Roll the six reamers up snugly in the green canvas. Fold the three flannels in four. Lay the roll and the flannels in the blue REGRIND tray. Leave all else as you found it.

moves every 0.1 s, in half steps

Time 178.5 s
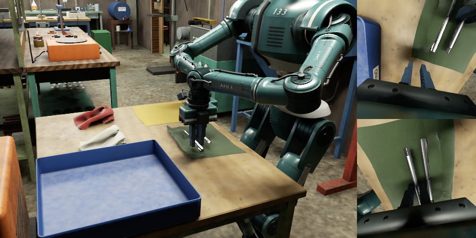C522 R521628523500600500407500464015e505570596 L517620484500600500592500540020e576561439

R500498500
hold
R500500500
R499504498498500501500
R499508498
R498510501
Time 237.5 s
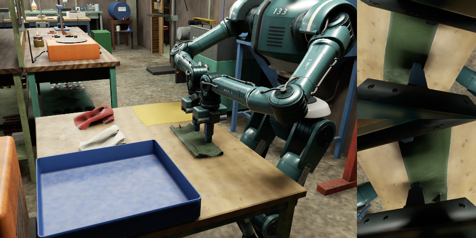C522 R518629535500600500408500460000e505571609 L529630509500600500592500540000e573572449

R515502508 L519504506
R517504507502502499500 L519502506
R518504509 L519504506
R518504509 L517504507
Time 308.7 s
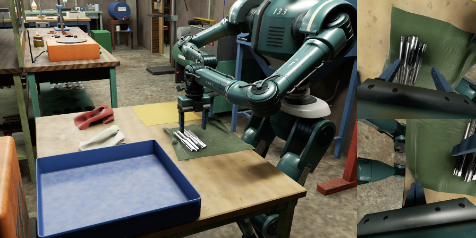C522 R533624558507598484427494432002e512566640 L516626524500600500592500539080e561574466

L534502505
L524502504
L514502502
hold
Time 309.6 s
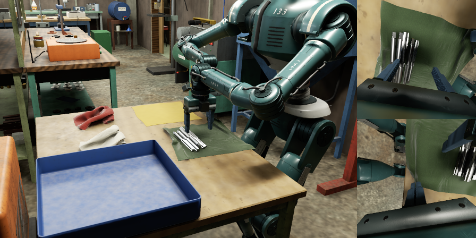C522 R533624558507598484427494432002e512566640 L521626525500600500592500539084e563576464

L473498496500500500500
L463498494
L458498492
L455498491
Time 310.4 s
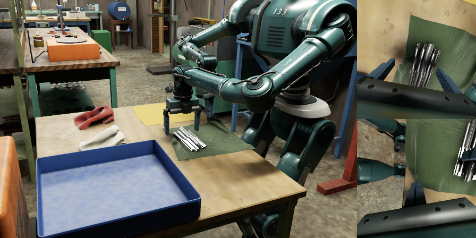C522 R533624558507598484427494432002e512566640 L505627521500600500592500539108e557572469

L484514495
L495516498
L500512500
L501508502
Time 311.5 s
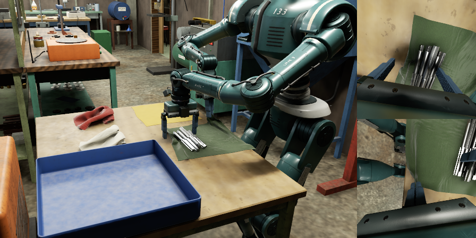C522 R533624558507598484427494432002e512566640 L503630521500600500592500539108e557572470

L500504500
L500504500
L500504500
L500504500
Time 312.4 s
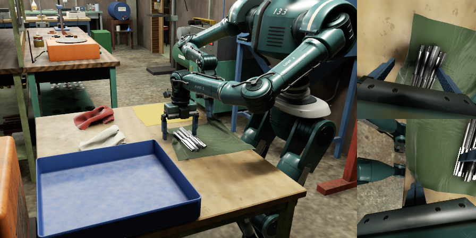C522 R533624558507598484427494432002e512566640 L503631521500600500592500539108e558573470

hold
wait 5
L500502500
L501502502
L505502502
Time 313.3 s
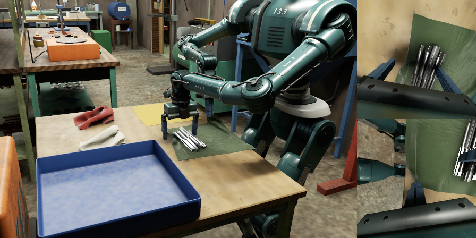C522 R533624558507598484427494432002e512566640 L504631521500600500592500539108e558573470

L508502503
L508502503
L509502504
L509502504
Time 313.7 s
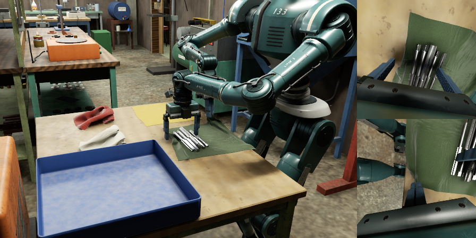C522 R533624558507598484427494432002e512566640 L505631522500600500592500539108e558573470

L509502504
L509502504
L508502503
L507502501
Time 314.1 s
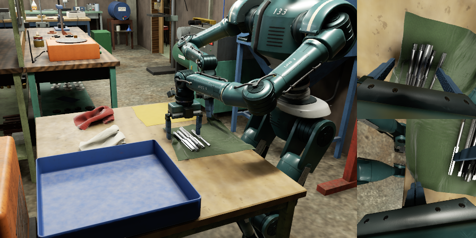C522 R533624558507598484427494432002e512566640 L507631523500600500592500539108e559574469

L505502502
L503502501
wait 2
L502502499
L504502500
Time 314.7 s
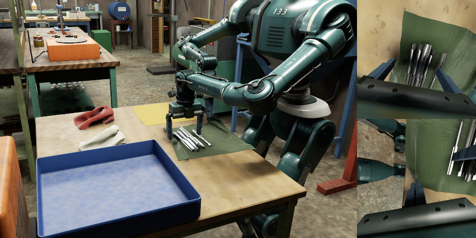C522 R533624558507598484427494432002e512566640 L508631523500600500592500539108e559574469

L508502503
L508502503
L508502503
L508502503
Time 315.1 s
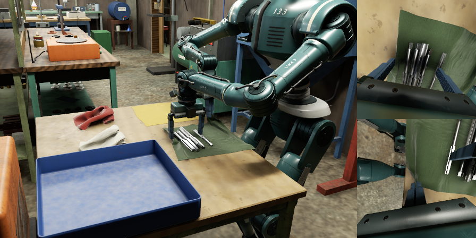C522 R533624558507598484427494432002e512566640 L510631524500600500592500539108e560575469

L508502503
L505502502
L503502501
hold
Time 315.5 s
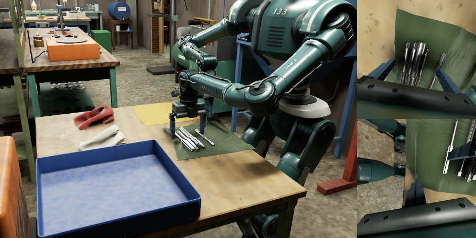C522 R533624558507598484427494432002e512566640 L511631524500600500592500539108e560575469

hold
hold
L500498500
L500492500
L499482498
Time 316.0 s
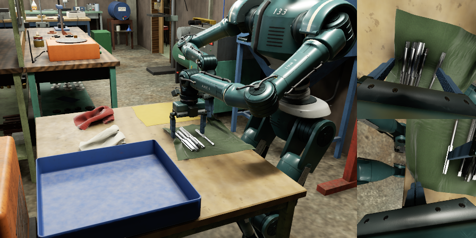C522 R533624558507598484427494432002e512566640 L511630524500600500592500539108e560575468

L499474498
L503474496
L511478495
L518488491
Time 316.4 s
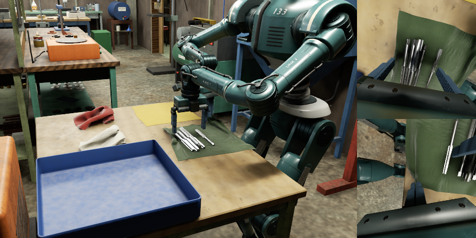C522 R533624558507598484427494432002e512566640 L513625523500600500592500539108e560574467

L524496486
L529500486
L529500486
L527502487
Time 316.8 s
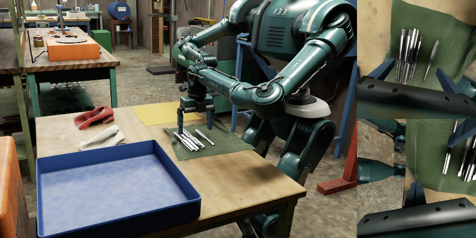C522 R533624558507598484427494432002e512566640 L518625520500600500592500539108e563575462

L524502486
L520502490
L513500494
hold
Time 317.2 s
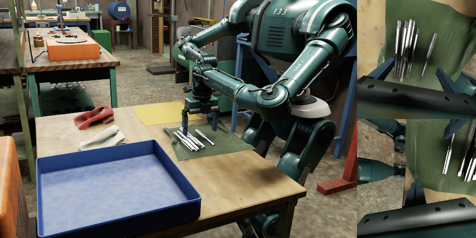C522 R533624558507598484427494432002e512566640 L522625519500600500592500539108e566575459

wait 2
L500500500500500500460
L500502500500500500460
L500502500500500500460
L500500500500500500460
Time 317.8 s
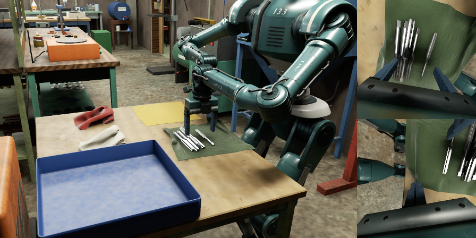C522 R533624558507598484427494432002e512566640 L522625519500600500592500539093e566575459

L500500500500500500460
L500500500500500500460
L500500500500500500460
L500500500500500500463
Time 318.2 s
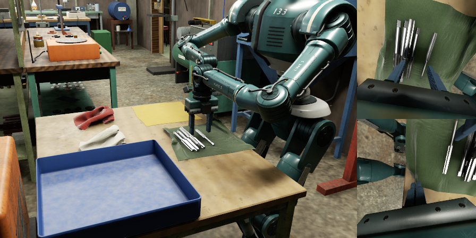C522 R533624558507598484427494432002e512566640 L522625519500600500592500539052e566575459

hold
hold
hold
hold
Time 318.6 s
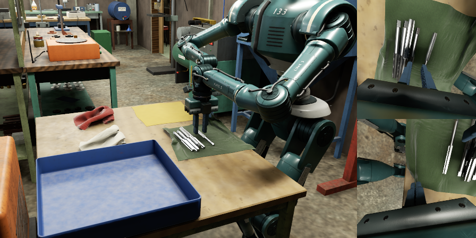C522 R533624558507598484427494432002e512566640 L522625519500600500592500539024e566575459

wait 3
L500502500
hold
hold
L500504500
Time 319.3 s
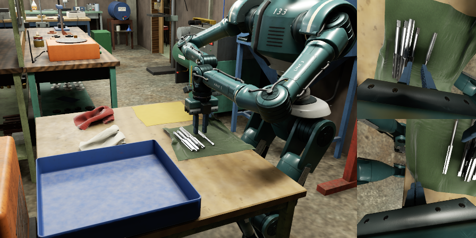C522 R533624558507598484427494432002e512566640 L522626519500600500592500539024e566575459

L500506500
L500510500
L500514500
L500516500
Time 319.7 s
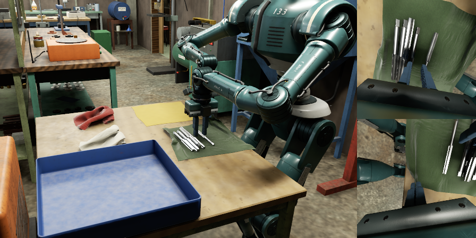C522 R533624558507598484427494432002e512566640 L522628519500600500592500539024e567576459

L500514500
hold
hold
L501500502
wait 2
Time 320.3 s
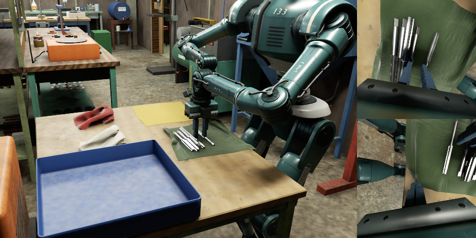C522 R533624558507598484427494432002e512566640 L522630519500600500592500539024e567577460

hold
L500502500
hold
L500504500
hold
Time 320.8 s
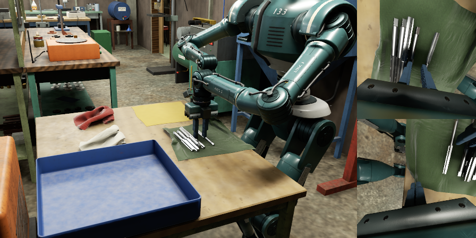C522 R533624558507598484427494432002e512566640 L522630519500600500592500539024e567577460

L500504500
hold
L500504500
hold
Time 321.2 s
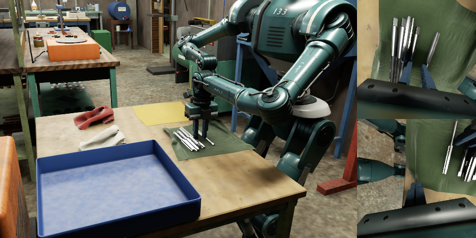C522 R533624558507598484427494432002e512566640 L522631519500600500592500539024e567577460

L500504500
hold
L500500500
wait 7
L503502501
L504502500
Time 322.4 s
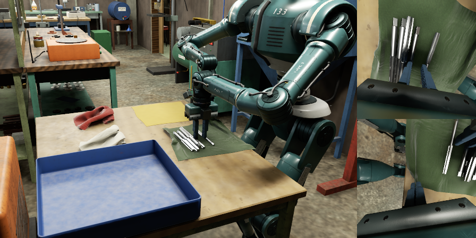C522 R533624558507598484427494432002e512566640 L522631519500600500592500539024e567577460

L507502501
L508502503
L511502504
L511502504
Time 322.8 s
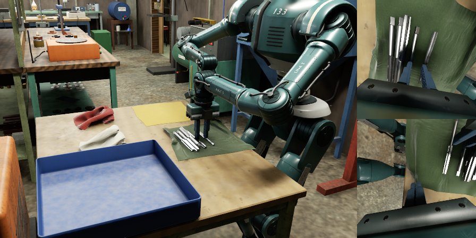C522 R533624558507598484427494432002e512566640 L524631519500600500592500539024e568578460

L508502503
L506502504
hold
hold
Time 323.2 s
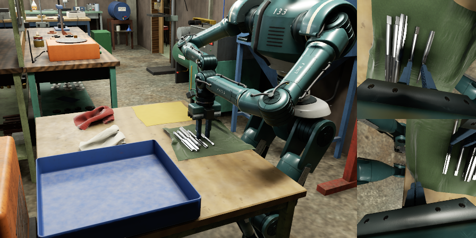C522 R533624558507598484427494432002e512566640 L525631520500600500592500539024e568578460

hold
L501500502
L501498502
L500494500
L495492498
L491496496
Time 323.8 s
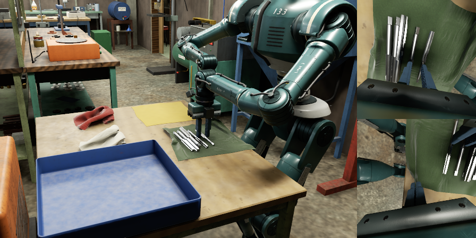C522 R533624558507598484427494432002e512566640 L525630520500600500592500539024e568578459

L487500496
L487502496
L489504496
L495504498
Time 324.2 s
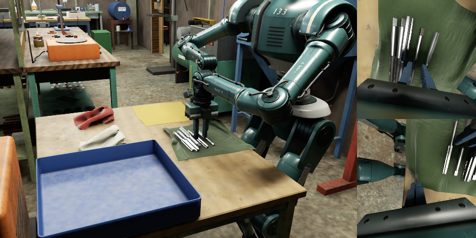C522 R533624558507598484427494432002e512566640 L523630519500600500592500539024e567577460

L497504499
hold
L500502500
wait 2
L500502500
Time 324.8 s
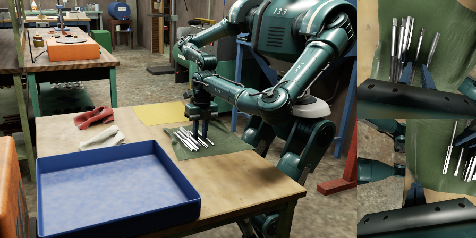C522 R533624558507598484427494432002e512566640 L522631519500600500592500539024e567577460

L500504500
L500506500
L497508499
L497506499
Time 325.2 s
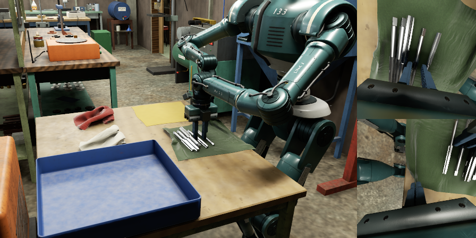C522 R533624558507598484427494432002e512566640 L522632519500600500592500539024e568578460

L498504501
hold
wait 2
L500500500500498500496
hold
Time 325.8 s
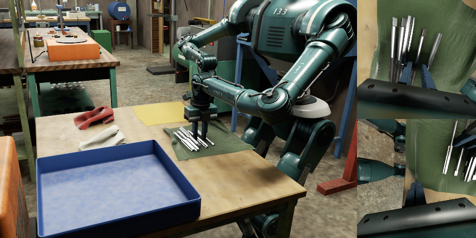C522 R533624558507598484427494432002e512566640 L522633519500600500592500539024e568578460

hold
L500500500500500500496
hold
L500500500500500500496
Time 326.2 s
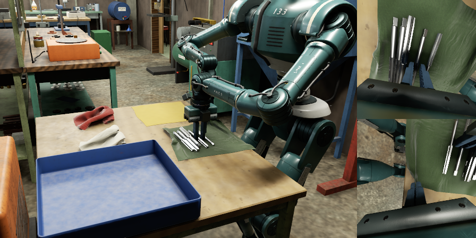C522 R533624558507598484427494432002e512566640 L522633519500600500592500540016e568578460

hold
L500500500500500500496
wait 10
L500496500
L500492500
L500482500
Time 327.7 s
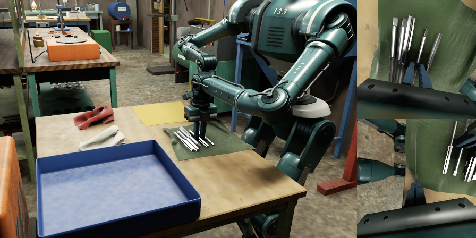C522 R533624558507598484427494432002e512566640 L522632519500600500592500540013e567578460

L499472498
L496470497
L492474497
L483480493
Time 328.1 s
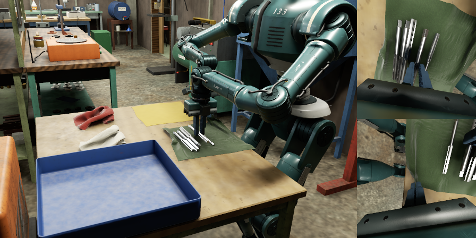C522 R533624558507598484427494432002e512566640 L521627518500600500592500540013e566576460

L472486489
L469492487
L470496488
L467500488500498500500
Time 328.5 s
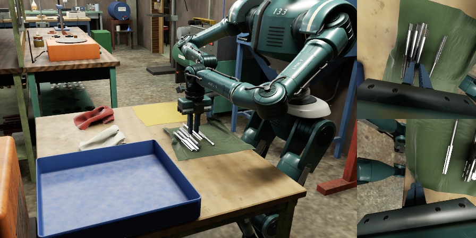C522 R533624558507598484427494432002e512566640 L515625516500600500592500540013e564574460

L467504488
L471506488500500500500
L478508491
L487512496
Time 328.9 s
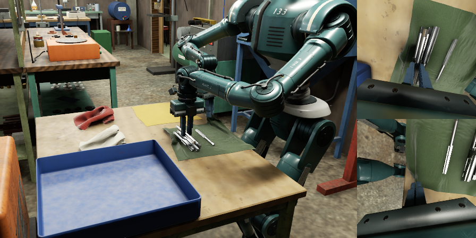C522 R533624558507598484427494432002e512566640 L509626513500600500591500541013e562572462

L495514498
L499512498
L500508500
hold
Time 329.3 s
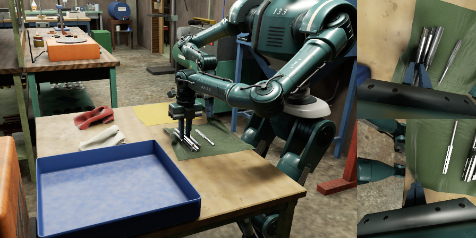C522 R533624558507598484427494432002e512566640 L508628513500600500591500541013e562573462

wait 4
L500500500
L500502500
hold
L500502500
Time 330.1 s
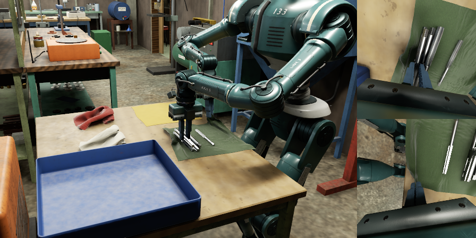C522 R533624558507598484427494432002e512566640 L508629513500600500591500541013e562573462

L500502500
L500504500
hold
L500502500
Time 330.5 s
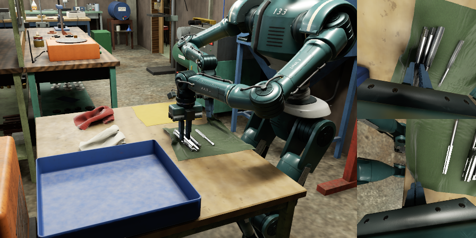C522 R533624558507598484427494432002e512566640 L508630513500600500591500541013e562574462

L500500500
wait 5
L500500500500500500510
L502500499500500500504
hold
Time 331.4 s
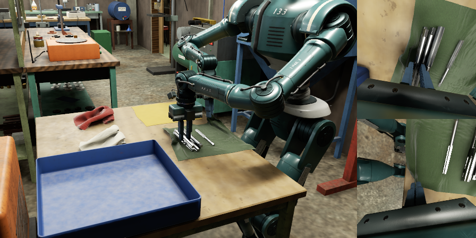C522 R533624558507598484427494432002e512566640 L508630513500600500591500541017e562574462

hold
hold
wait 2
L498498501
L498494501
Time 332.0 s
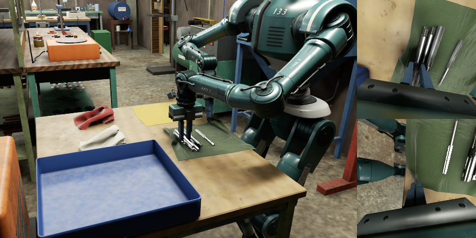C522 R533624558507598484427494432002e512566640 L508630513500600500591500541017e562574462

L498490501
L500484500
L501480502
L508480507
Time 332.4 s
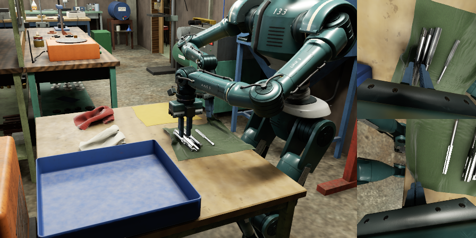C522 R533624558507598484427494432002e512566640 L508626513500600500591500541017e562573462

L515484512
L526490521
L534496528
L539500532
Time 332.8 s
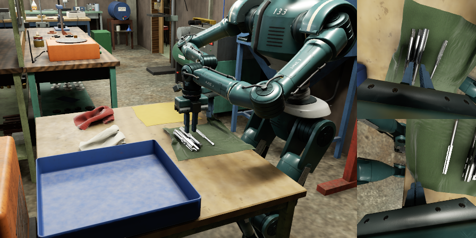C522 R533624558507598484427494432002e512566640 L514624518500600500591500541017e562573462

L539502532
L539508529
L539514528
L535516525
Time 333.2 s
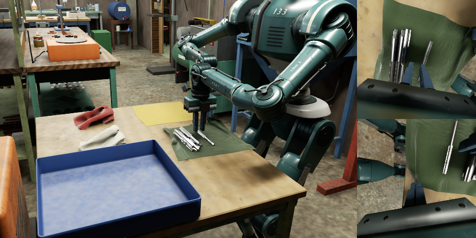C522 R533624558507598484427494432002e512566640 L522626525500600500591500541017e564577464

L531516522
L521518514
L510520506
L504520503
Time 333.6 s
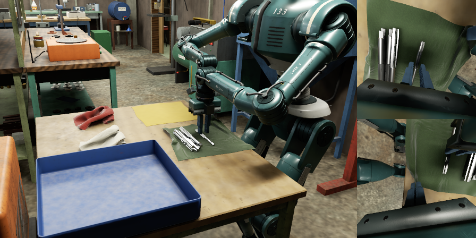C522 R533624558507598484427494432002e512566640 L526629527500600500591500540017e566579465

L501520502
L500514500
L500508500
hold
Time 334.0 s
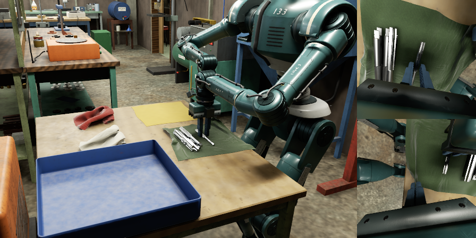C522 R533624558507598484427494432002e512566640 L526633527500600500591500541017e567580465

hold
hold
L500500500500500500496
hold
L500500500500500500496
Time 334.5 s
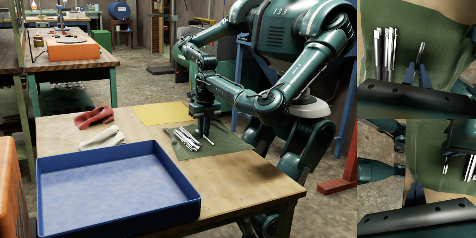C522 R533624558507598484427494432002e512566640 L526633527500600500591500541011e567580465

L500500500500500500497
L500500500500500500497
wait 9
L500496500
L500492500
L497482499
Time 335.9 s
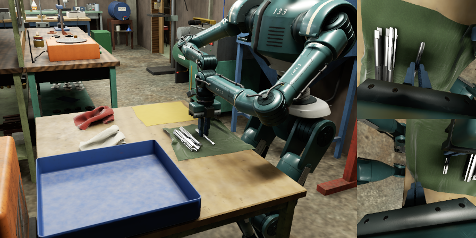C522 R533624558507598484427494432002e512566640 L526632527500600500591500540011e566580465

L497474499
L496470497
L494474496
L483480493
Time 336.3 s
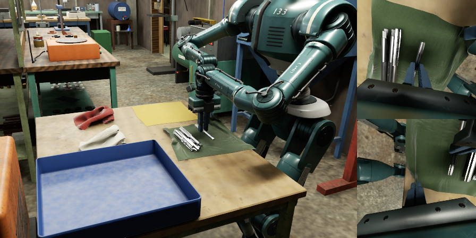C522 R533624558507598484427494432002e512566640 L525626527500600500591500541011e565578465

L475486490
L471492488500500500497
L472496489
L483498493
